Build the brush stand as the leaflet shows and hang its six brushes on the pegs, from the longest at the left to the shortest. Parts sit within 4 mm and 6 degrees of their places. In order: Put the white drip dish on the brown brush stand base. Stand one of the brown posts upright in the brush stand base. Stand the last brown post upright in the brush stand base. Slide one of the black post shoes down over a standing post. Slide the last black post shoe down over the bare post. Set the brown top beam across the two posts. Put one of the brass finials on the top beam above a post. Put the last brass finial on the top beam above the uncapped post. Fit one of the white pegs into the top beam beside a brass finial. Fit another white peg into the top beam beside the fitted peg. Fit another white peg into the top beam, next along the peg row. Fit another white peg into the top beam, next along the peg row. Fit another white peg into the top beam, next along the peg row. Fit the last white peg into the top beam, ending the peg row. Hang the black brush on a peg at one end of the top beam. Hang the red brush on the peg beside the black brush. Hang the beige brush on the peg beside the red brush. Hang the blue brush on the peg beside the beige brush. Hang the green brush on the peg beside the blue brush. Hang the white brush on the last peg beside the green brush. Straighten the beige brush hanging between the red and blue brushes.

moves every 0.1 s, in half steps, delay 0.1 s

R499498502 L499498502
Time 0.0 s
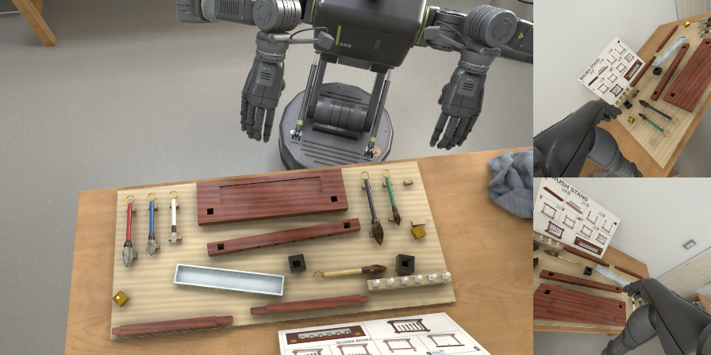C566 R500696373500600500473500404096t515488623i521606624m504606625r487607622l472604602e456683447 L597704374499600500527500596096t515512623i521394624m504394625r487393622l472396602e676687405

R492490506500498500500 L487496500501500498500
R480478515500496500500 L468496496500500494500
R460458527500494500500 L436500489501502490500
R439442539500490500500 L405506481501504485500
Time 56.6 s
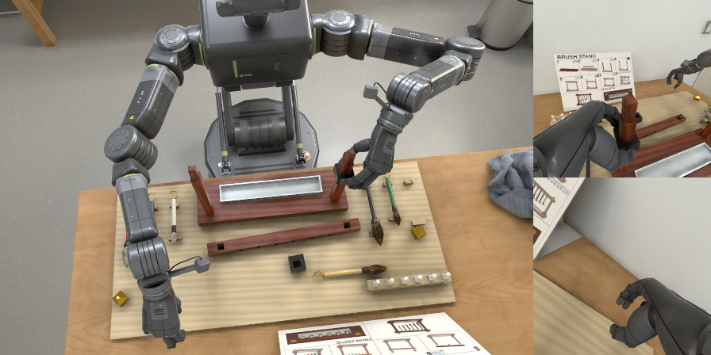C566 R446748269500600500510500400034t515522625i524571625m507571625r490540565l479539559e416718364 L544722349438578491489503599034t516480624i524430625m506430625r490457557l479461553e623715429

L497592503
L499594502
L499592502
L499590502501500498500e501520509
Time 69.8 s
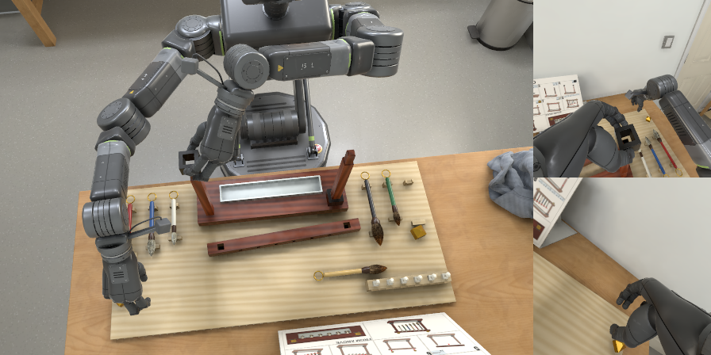C566 R428733285500600500510500400034t515522625i524571625m507571625r490540565l479539559e412713380 L460687341440580494490500599035t515480624i524430625m506430625r489457556l478458551e557672399

hold
Lt502484497l501501502
hold
hold
Ll501502501
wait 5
L504498501502502501500
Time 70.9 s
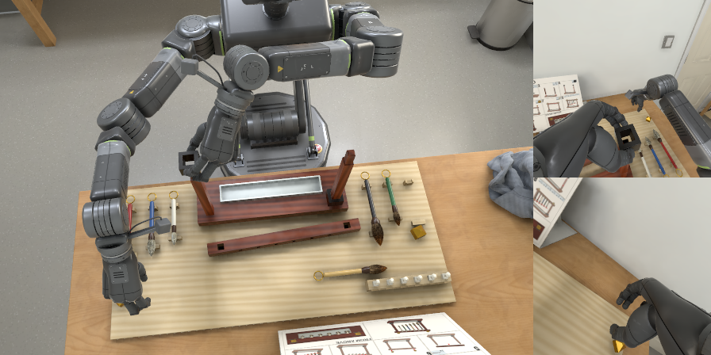C566 R428733285500600500510500400034t515522625i524571625m507571625r490540565l479539559e412713380 L460688341440580494490500599035t515480624i524430625m506430625r489457556l479461553e557672398

L503502499
L503510499502502501500
L502518501
L505526504499500504500
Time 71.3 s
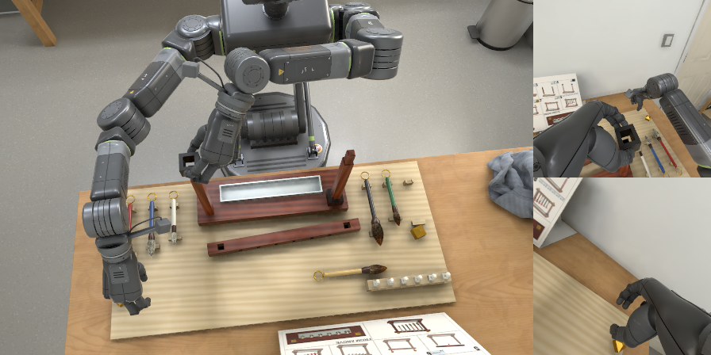C566 R428733285500600500510500400034t515522625i524571625m507571625r490540565l479539559e412713380 L460689341440580496491499600035t515480624i524430625m506430625r489457556l479461553e557673398

L506532506496500505500
L508534507491500508500
L508532509486500510500
L508526509485500512500
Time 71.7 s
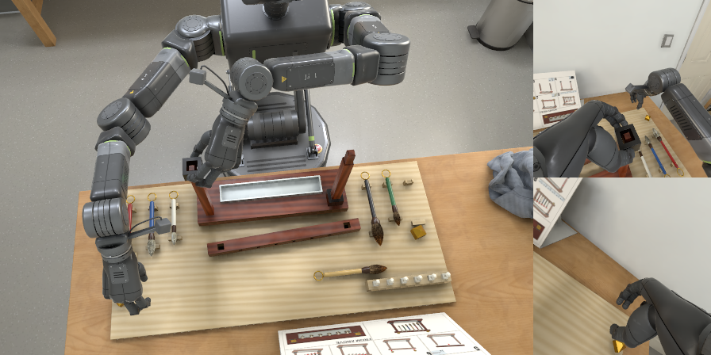C566 R428733285500600500510500400034t515522625i524571625m507571625r490540565l479539559e412713380 L461696341437577493491502600035t515480624i524430625m506430625r489457556l479461553e561675396

L507520511485500512500
L506512508485500512500
L504508508488500511500e519504500
L502506501499500502500e498500499
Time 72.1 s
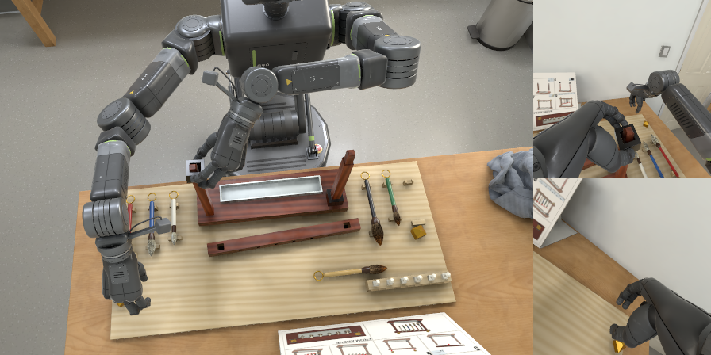C566 R428733285500600500510500400034t515522625i524571625m507571625r490540565l479539559e412713380 L461699342431571485490511599035t515480624i524430625m506430625r489457556l479461553e567677395

L497504495514500490500e477496501
L494502494520500484500
R501498503 L493500496518502485500
L498500499509500491500
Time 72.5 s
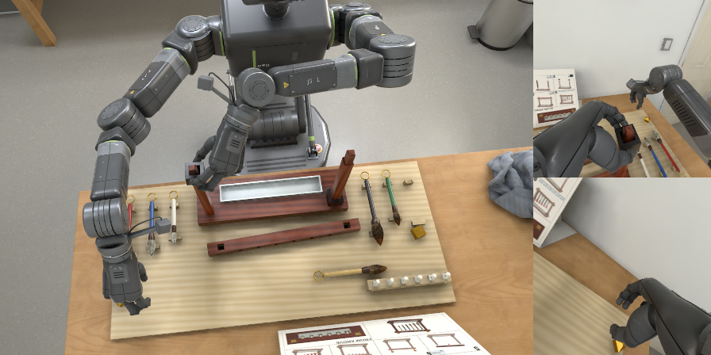C566 R428733285500600500510500400034t515522625i524571625m507571625r490540565l479539559e412713380 L461701341435576491491504599035t515480624i524430625m506430625r489457556l479461553e565676396

L502498501504500495500
hold
hold
hold
